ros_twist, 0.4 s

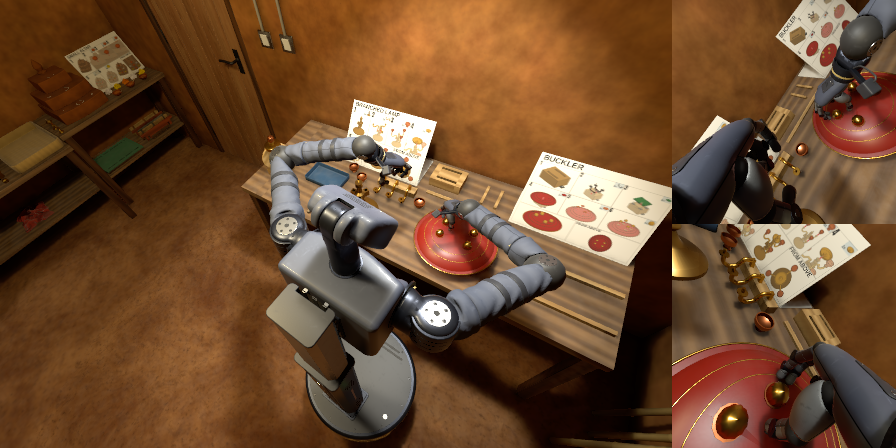R 592 -60 94, -1 0 -100, 76 64 0, 50, tips 13 9 124, 24 74 125, 6 74 125, -10 40 66, -22 39 58. L 491 128 312, 0 0 -100, -89 45 0, 29, tips 16 -17 107, 17 -77 108, 6 -44 74, -10 -40 66, -21 -39 60. Base. Camera -212 -276 1165, 41 44 -80, 60 -79 -12

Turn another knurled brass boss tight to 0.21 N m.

right_twist: {linear: {x: 0.002, y: 0.002, z: 0.001}, angular: {x: 0.00, y: 0.00, z: 0.00}}
right_gripper: {position: 0.040}
right_thumb: {thumb_x: 0.017, thumb_y: 0.036, thumb_z: 0.001}
right_index: {index_x: 0.000, index_y: 0.000, index_z: 0.000}
right_middle: {middle_x: 0.000, middle_y: 0.000, middle_z: 0.000}
right_ring: {ring_x: 0.000, ring_y: 0.000, ring_z: 0.000}
right_little: {little_x: 0.000, little_y: 0.000, little_z: 0.003}
left_twist: {linear: {x: 0.000, y: 0.004, z: -0.001}, angular: {x: 0.00, y: 0.00, z: 0.00}}
left_gripper: {position: 0.029}
left_thumb: {thumb_x: 0.000, thumb_y: 0.000, thumb_z: 0.000}
left_index: {index_x: 0.000, index_y: 0.000, index_z: 0.000}
left_middle: {middle_x: 0.000, middle_y: 0.000, middle_z: 0.000}
left_ring: {ring_x: 0.000, ring_y: 0.000, ring_z: 0.000}
left_little: {little_x: 0.000, little_y: 0.000, little_z: 0.000}
cmd_vel: {linear: {x: 0.000, y: 0.000}, angular: {z: 0.003}}
